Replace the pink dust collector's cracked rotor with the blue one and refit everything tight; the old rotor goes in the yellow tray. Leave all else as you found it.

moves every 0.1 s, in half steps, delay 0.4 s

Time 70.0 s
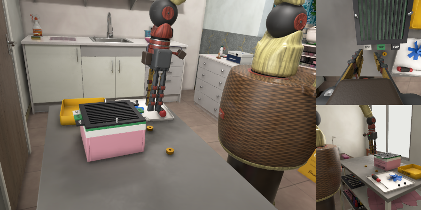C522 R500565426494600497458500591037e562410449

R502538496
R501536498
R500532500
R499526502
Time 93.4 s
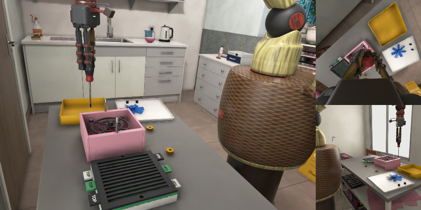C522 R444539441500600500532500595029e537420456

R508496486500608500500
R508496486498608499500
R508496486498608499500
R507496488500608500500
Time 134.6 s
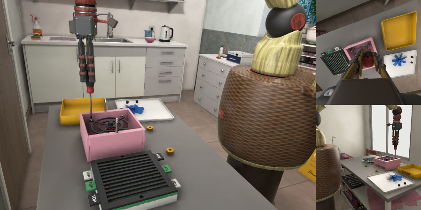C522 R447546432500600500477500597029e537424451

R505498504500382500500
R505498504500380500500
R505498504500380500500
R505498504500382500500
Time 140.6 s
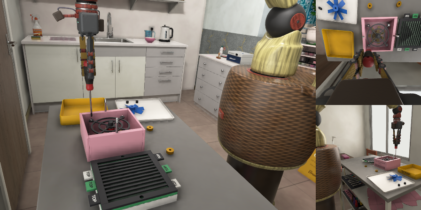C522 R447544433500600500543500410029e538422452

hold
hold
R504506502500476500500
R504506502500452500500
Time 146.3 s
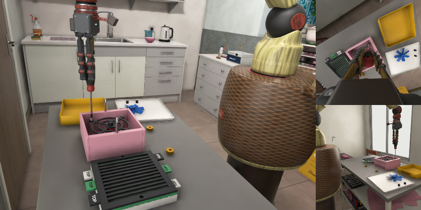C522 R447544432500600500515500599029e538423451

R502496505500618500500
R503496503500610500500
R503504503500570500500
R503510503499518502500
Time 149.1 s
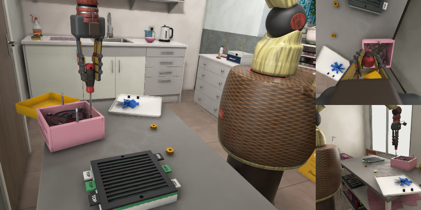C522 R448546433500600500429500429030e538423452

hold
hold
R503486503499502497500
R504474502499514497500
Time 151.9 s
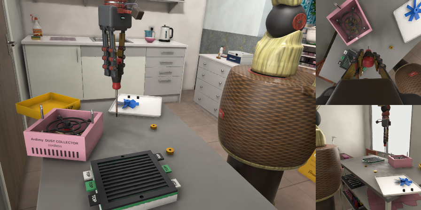C522 R471538424500600500560500580030e555409449

R528496490500606500500
R529494492500606500500
R529494492500604500500
R526496494500596500500
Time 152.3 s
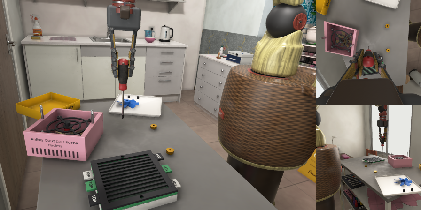C522 R477538422500600500599500513030e559407449

R517496496500560500500
hold
hold
R501498503498500499500
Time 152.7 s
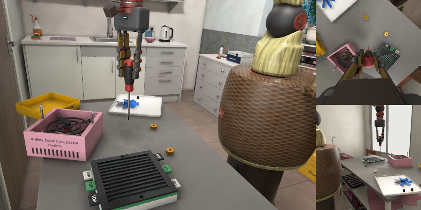C522 R483538419500600500579500438030e563405449

hold
R503496503
hold
hold
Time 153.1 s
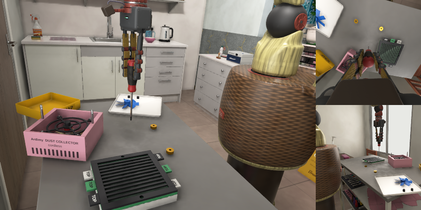C522 R485538419500600500560500420030e564405448

R485496511502494501500
R465496522504486502500
R441496534503478503500
R422494543502472505500
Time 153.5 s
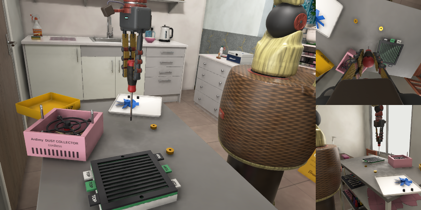C522 R485538419500600500560500420030e564405448

R410494550505468504500
R410494551504466506500
R410494550504466506500
R410492550503466508500
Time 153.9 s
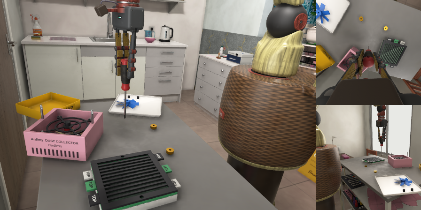C522 R477538422499600502567502426030e559407449

R409492549503466508500
R408492551503464508500
R408494551503464508500
R408494551503466508500
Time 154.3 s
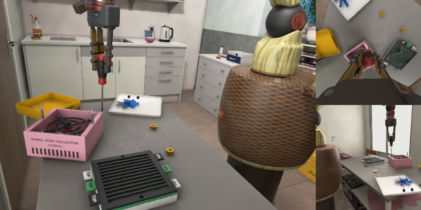C522 R456537433496600503583505445030e548414452

R408494551503466510500
R409494549501466509500
R411492548501466509500
R414494547501468509500
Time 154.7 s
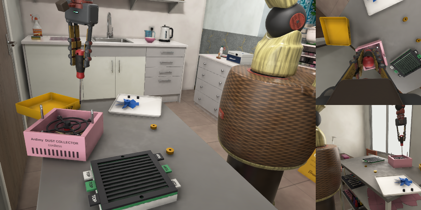C522 R436537443491600504595509469030e536422455

R430504538501472507500
R449516529500476506500
R471532518500486504500
R485542511
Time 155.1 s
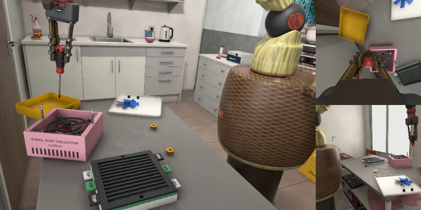C522 R415536453486599502599514494030e525434460

R496548505
R501540503
R504522502
R504502502
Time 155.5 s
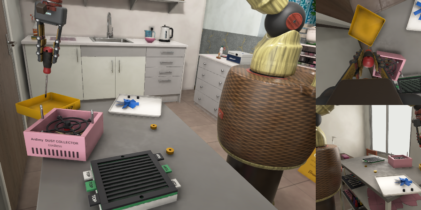C522 R402540459483599499598517511030e517445464

hold
hold
R504504502
R503514503
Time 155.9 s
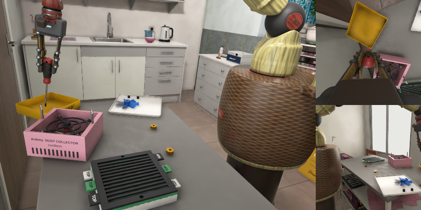C522 R401550459483598500598517511030e515450464

R504526506
R504530506
R505534504
R506530502
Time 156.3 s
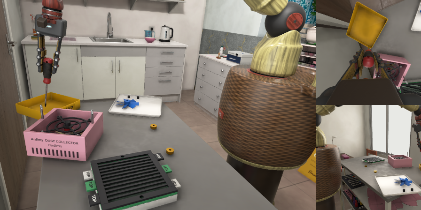C522 R401550459483598500598517511030e515450464

R509520499
R510510496
R514500493
R516496493498500499500
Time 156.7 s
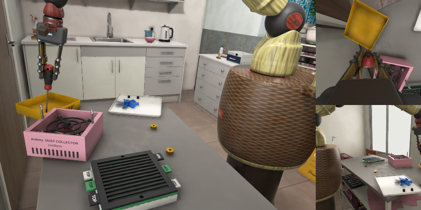C522 R401557460483599500598517511030e514454464

R518496494
R518498494
R518496494
R518496494499500497500
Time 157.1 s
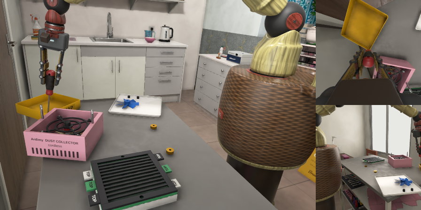C522 R403561459483598500598517511030e514454464

R518496494
R519496495
R520496498499500497500
R524496499
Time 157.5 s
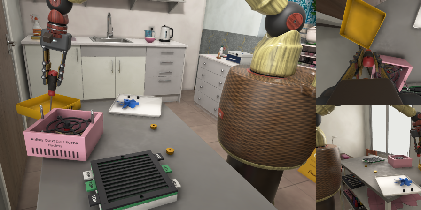C522 R406561457483598499598517511030e516451463

R532494502500500496500
R539494505
R546496510500500496500
R549496512
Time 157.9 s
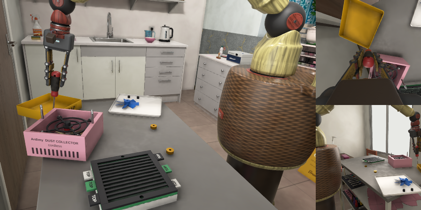C522 R409561456483599499598517511030e517448462

R547496513500500496500
R547496513500500494500
R547496513500500494500
R547496513500500496500
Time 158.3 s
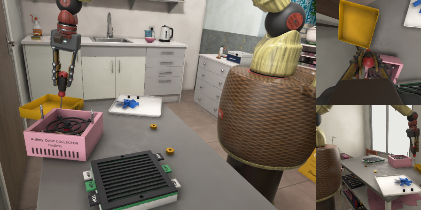C522 R417560457486599499598514511029e521443463

R547496513500500496500
R547494513
R547496513502500496500
R547496513502500496500
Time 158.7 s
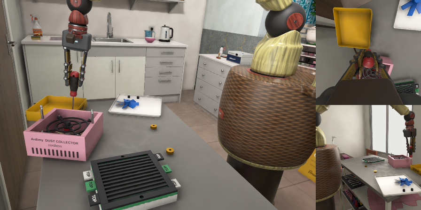C522 R426560459488599499599512511029e526437464

R547496513500500496500
R547496513500500496500
R545496512500500496500
R547496511500500496500
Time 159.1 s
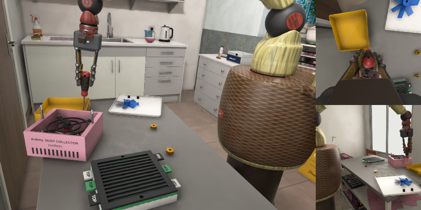C522 R436560462490599499599510511029e530431465

R546496510500500496500
R543496511
R535496510502500496500
R525496508
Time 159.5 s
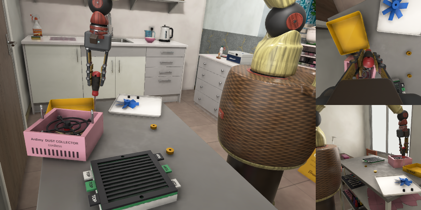C522 R445560464492600500599508511029e535426466

R511496505
hold
hold
hold
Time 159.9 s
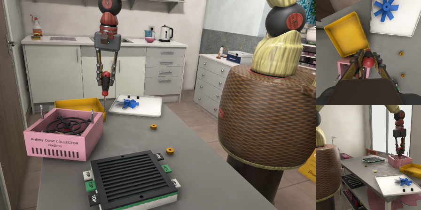C522 R454560466494600500599506511029e539423467

R497486503
R491476505
R490460504498500499500
R494450504500500496500
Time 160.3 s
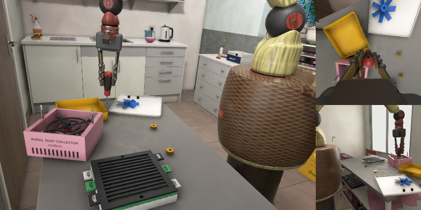C522 R455560467495600500599505511029e539422467

R496452509500500496500
R499464517
R504480538499500497500
R505490556
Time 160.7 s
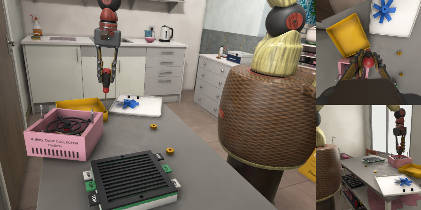C522 R453556467495600500599505511029e540421468

R507500568
R508504570501500498500
R508512560
R506522544
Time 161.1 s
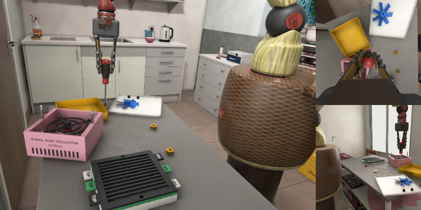C522 R453548471498600500599502511029e541419470

R505532524
R504532510
R503518503
R504504500
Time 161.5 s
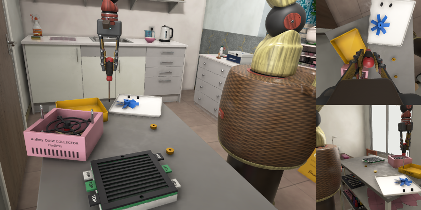C522 R453550485499600499599501511029e540420476

hold
hold
hold
hold
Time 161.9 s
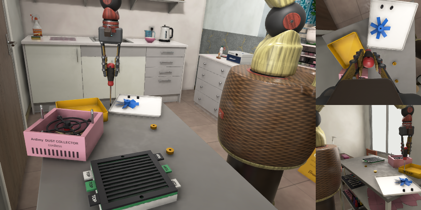C522 R453557489500600500599500511029e538423478

R500498500
R501498498
hold
hold
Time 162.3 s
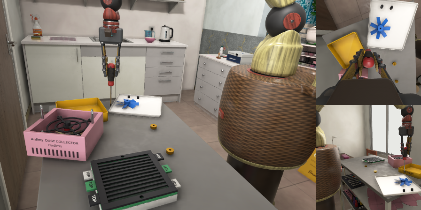C522 R454557489499600500599501511029e538423478

hold
R502504501
R502512501
R504518500
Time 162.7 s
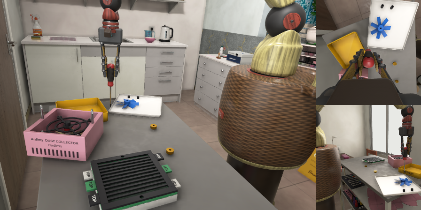C522 R453557488499600500599501511029e538424478

R504518500
R504514495
R506510492
R505502487
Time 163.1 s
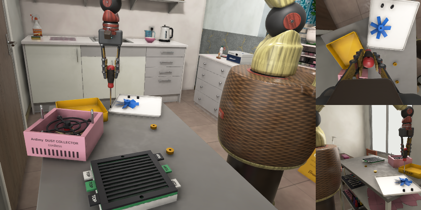C522 R453559488500600500599500511029e537424478

R504498484
R505496483
R508498482
R508498480
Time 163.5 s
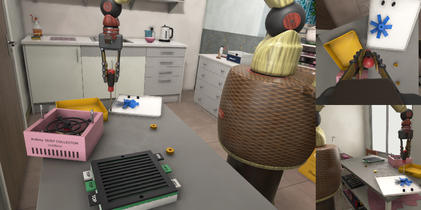C522 R454563487500600500599500511029e536426478

R508496480
R509496482496500498500
R514496482
R517498479
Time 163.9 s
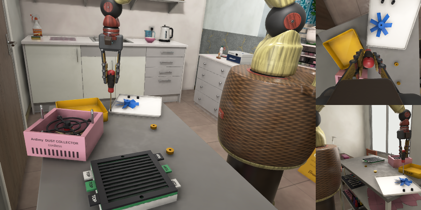C522 R455563484499600501599501511029e536425476

R521498476
R523496477
R522494479
R524496479
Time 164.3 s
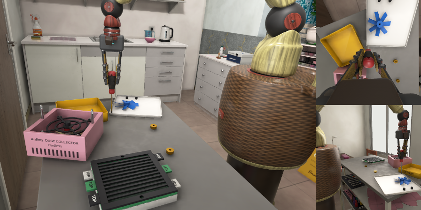C522 R457563480500600500599500511029e537425474

R524496479
R524496479
R524498479
R524498479
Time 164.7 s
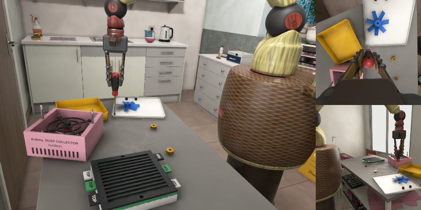C522 R461563475499600500599501511029e540422472

R525496480
R524496479
R522496479
R520496482
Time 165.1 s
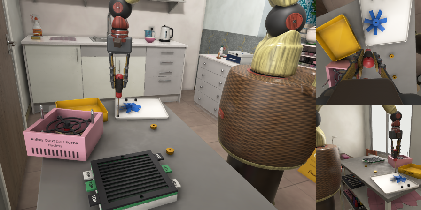C522 R466563470499600500599501511029e542420469

R516496487
R511496494496500498500
R504496500
hold
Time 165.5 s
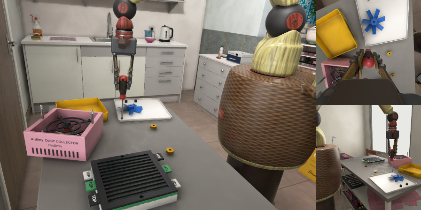C522 R470563466499600500599501511029e545418467

hold
R502484505
R501470509
R501446509
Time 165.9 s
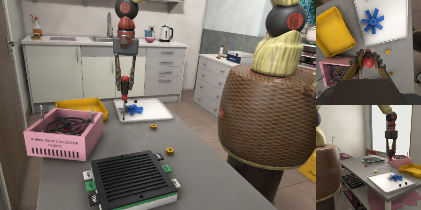C522 R472563465500600500599500511029e546418467

R503434508502500501500
R509436510
R517452518504498500507
R526476532511496500500
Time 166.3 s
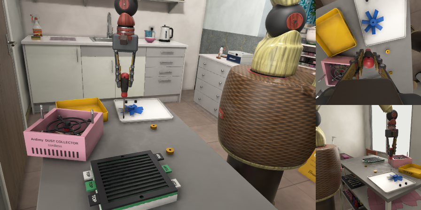C522 R472559466500600499599500511029e547416467

R537494548517494501500
R551510564523492503500
R561516577526492504500
R570518583529492503500
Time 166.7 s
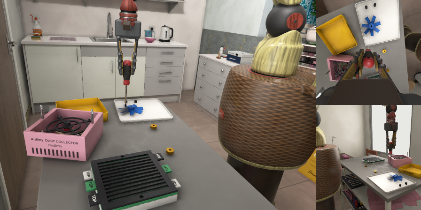C522 R474547468499600502599501512029e554410468

R570518583529490503500
R570522583530490506500
R568522582530492506500
R560520575526492504500
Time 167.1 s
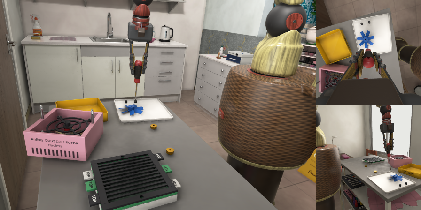C522 R485550483496598518598501518030e560407469

R551520564524492505500
R540524545518494503500
R526528526510498502500
R512530513
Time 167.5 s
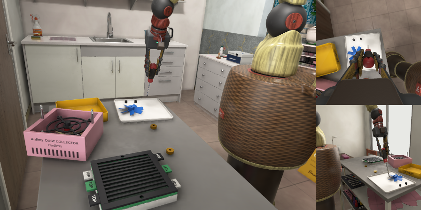C522 R498555501490592538597501524030e568407471

R506532507502500501500
R504532500500500500500e475524503
R506532492496500498500e473518502
R507532477488498497500e474514505
